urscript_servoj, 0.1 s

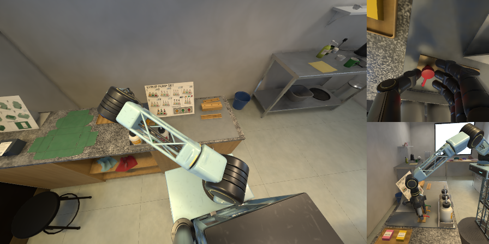R joints -49 69 -34 71 38 63 92, 728 397 59, -17 -7 -98, 11 -99 5, 30, tips 0 -27 176, 30 25 178, 0 26 178, -30 23 178. Torso joints 658. Base. Camera 10 185 939, 56 -15 -81, -26 -97 0
servoj([-0.8475, 1.1985, -0.5957, 1.2351, 0.6659, 1.0923, 1.6070])
rq_move(205)
set_thumb([0.000, -0.027, 0.176])
set_index([0.030, 0.025, 0.178])
set_middle([0.000, 0.026, 0.178])
set_ring([-0.030, 0.023, 0.178])
set_torso([0.658])
set_base([0.000, 0.000, 0.0000])

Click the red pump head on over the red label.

servoj([-0.8477, 1.1976, -0.5959, 1.2351, 0.6655, 1.0931, 1.6073])
rq_move(231)
set_thumb([0.000, -0.023, 0.174])
set_index([0.030, 0.023, 0.177])
set_middle([0.000, 0.021, 0.177])
set_ring([-0.030, 0.020, 0.177])
set_base([0.000, 0.000, -0.0001])
